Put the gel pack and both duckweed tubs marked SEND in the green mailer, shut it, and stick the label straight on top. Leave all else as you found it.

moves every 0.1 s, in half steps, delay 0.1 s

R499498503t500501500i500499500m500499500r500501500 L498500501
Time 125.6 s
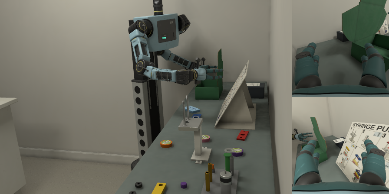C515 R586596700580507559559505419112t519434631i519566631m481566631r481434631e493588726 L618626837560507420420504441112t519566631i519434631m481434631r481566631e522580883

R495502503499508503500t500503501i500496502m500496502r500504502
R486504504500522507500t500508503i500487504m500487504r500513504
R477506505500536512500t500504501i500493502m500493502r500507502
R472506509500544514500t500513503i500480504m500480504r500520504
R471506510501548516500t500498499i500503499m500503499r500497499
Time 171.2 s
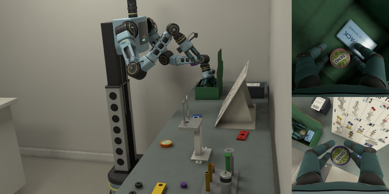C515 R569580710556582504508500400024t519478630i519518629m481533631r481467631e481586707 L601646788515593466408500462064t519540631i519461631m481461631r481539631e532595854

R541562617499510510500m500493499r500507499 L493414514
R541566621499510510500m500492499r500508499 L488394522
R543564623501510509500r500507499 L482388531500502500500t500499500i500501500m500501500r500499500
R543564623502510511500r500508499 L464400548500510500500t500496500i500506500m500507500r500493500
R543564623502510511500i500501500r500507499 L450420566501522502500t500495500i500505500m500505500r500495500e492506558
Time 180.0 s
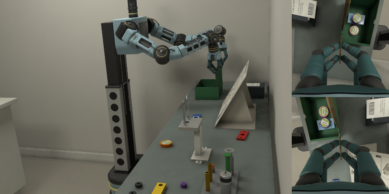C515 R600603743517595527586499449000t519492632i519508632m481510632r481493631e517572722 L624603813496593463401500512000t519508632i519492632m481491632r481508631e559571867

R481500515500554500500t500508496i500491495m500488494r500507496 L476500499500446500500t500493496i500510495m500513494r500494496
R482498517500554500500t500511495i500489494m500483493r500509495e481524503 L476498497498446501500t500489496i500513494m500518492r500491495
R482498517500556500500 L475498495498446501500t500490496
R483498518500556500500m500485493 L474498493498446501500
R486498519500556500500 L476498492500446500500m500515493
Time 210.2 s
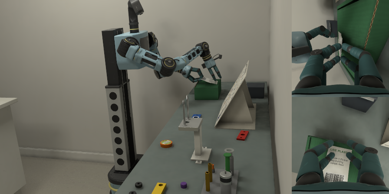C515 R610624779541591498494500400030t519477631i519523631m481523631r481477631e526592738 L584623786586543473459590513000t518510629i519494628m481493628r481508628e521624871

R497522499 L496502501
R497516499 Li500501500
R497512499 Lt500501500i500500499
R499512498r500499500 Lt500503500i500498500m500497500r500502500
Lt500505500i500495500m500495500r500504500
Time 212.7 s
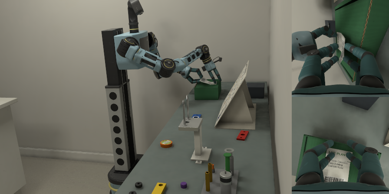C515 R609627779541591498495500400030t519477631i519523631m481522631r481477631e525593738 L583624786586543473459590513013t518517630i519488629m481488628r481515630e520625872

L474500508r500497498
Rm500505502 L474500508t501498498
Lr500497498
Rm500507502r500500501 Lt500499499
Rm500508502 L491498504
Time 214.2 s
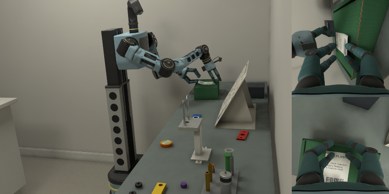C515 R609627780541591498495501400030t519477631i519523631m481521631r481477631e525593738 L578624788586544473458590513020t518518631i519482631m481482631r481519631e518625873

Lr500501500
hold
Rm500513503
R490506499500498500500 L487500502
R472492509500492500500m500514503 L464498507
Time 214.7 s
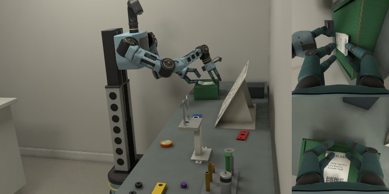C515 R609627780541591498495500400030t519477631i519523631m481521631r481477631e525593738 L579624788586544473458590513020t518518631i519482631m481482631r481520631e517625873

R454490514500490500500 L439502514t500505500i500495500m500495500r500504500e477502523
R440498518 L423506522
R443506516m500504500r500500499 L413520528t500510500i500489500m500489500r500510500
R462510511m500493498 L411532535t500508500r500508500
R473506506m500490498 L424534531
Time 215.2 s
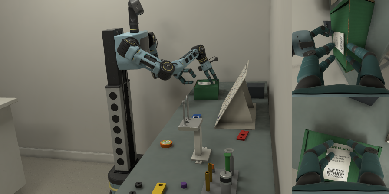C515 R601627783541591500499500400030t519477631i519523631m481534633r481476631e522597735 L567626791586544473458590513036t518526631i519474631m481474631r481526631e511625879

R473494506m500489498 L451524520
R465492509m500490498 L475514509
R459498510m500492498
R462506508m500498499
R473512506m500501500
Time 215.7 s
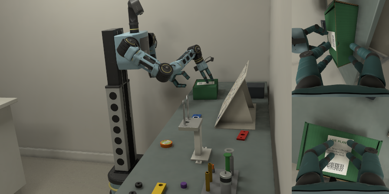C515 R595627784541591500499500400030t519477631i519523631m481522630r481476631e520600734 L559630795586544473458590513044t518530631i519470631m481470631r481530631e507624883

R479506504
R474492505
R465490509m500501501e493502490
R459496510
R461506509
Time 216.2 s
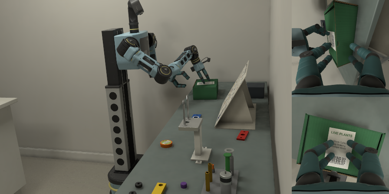C515 R590627786541591500499500400030t519477631i519523631m481523631r481476631e518601732 L559630795586544473458590513044t518530631i519470631m481470631r481530631e507624883

R473512506
R487502502t500497500i500503500m500503500r500498501
R494478499
R497458478499500498500t500495500i500506500m500507500r500495500
R495440448499500496500t500496500i500504500m500505500
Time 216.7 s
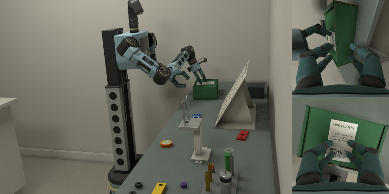C515 R586626786541591500499500400035t519474631i519526631m481525631r481475631e517602731 L559630795586544473458590513044t518530631i519470631m481470631r481530631e507624883

R493434416497500492500t500494500i500506500m500507500r500493500
R490430394498500489500
R490428382498500489500t500494500i500507500m500506500r500493500e474480417
R489428378498500489500
R491440396497500492500t500497500m500503500
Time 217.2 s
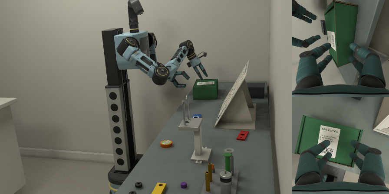C515 R585614770546589500500500400051t519466631i519533631m481534631r481467631e513599718 L559630795586544473458590513044t518530631i519470631m481470631r481530631e507624883

R494458432
hold
R498492489
hold
hold
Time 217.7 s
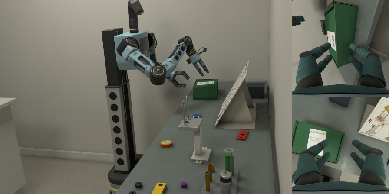C515 R584607759548587499499499400055t519464631i519536631m481535631r481464631e511597713 L559630795586544473458590513044t518530631i519470631m481470631r481530631e507624883

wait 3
R497498499 L497500502
hold
hold
L497498502
R498500501
hold
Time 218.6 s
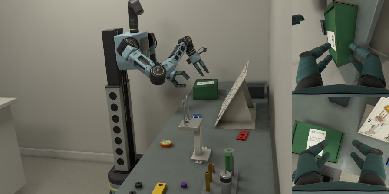C515 R584607758548587498499499400055t519464631i519536631m481535631r481464631e511597713 L559630795586544473458590513044t518530631i519470631m481470631r481530631e507624883

hold
hold
hold
hold
hold
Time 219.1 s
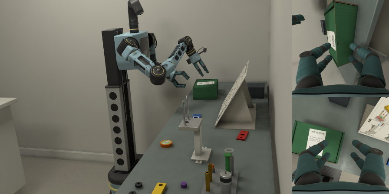C515 R584607759548588498499499400055t519464631i519536631m481535631r481464631e511597713 L559630795586544473458590513044t518530631i519470631m481470631r481530631e507624883

done
